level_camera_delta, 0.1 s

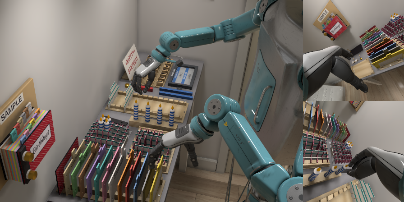R -8 860 1300, -10 99 -6, -86 -12 -49, 8, tips 15 36 124, 23 58 125, 6 59 125. L 87 749 777, 0 100 0, 100 0 0, 96, tips 15 12 123, 21 -106 124, 4 -106 125. Base. Camera 1016, 2 57 82, 100 -3 0

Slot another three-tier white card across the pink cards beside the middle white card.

R486501534501518501500t500500500i500500500m500499500
